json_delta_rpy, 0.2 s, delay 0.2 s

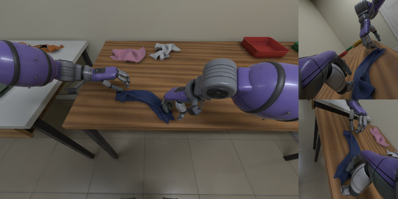R 422 -94 51, -12 -11 -99, 72 67 -16, 43, tips 15 19 124, 21 76 125, 4 77 125, -13 78 122. L 557 118 55, 11 -50 -86, -20 83 -51, 19, tips 15 -32 123, 21 -64 125, 4 -67 124, -13 -66 122. Base. Head 0 52. Camera 186 0 435, 62 0 -78, 0 -100 0

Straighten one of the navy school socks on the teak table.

{"right": {"position": {"x": -0.3, "y": 0.3, "z": -4.6}, "grip": 0.48}, "left": {"position": {"x": 0.4, "y": -0.3, "z": -4.7}, "grip": 0.21, "thumb": {"thumb_x": -0.5, "thumb_y": 9.6, "thumb_z": 2.7}, "index": {"index_x": 0.0, "index_y": -5.0, "index_z": 1.2}, "middle": {"middle_x": 0.0, "middle_y": -0.7, "middle_z": 1.5}}}
